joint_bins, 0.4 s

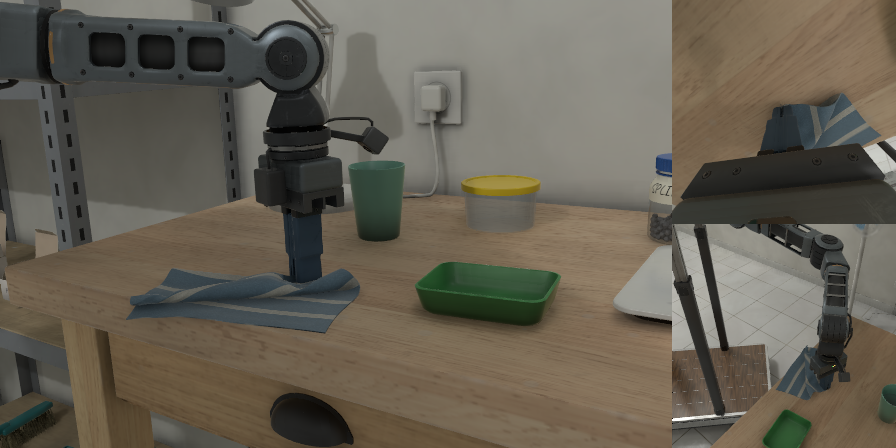R joints 40 81 92 65 98 85 -38, 531 -638 814, 0 0 -100, -92 -38 0, 2. Torso joints 259. Camera -199 -550 1042, 96 -16 -24, -18 -98 -5

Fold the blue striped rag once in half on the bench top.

127 148 141 174 146 136 138 1 128
